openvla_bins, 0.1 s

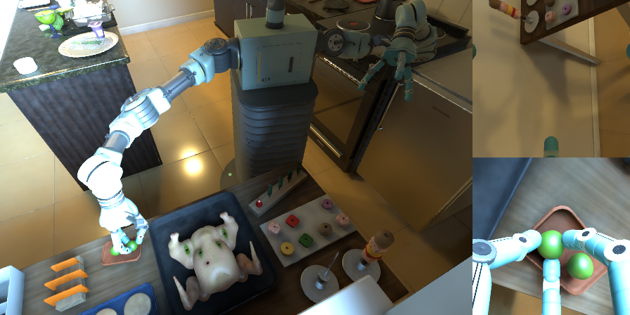R -298 240 755, 10 85 51, -89 31 -34, 24, tips 0 -19 147, 17 10 146, -18 10 147. L 468 -217 820, -32 95 -6, -69 -19 69, 142, tips 0 82 147, 71 -41 147, -71 -41 147. Base. Camera 739, -4 -68 -74

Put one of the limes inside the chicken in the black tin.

128 123 123 128 128 128 15 128 128 128 128 128 128 128 128 128 128 128 128 128 128 128 255 128 128 128 128 128 128 128 128 128 128 128 128
